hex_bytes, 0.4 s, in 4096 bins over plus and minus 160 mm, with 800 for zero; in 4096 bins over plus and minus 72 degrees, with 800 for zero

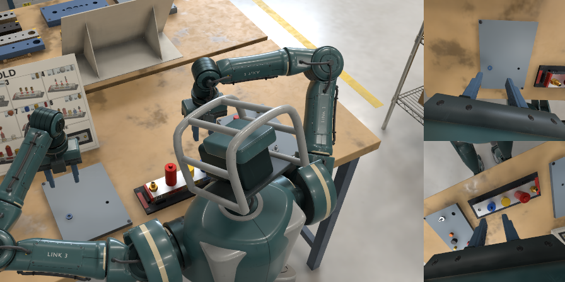R 8 942 944, -1 100 0, -94 -1 -34, 33. L -352 993 815, 0 100 1, 95 0 30, 50. Base. Camera 1138, 2 72 70, 100 -3 0

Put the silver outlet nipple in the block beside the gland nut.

7BF38A8EA8017FD547B318008008008008008008A9800800800
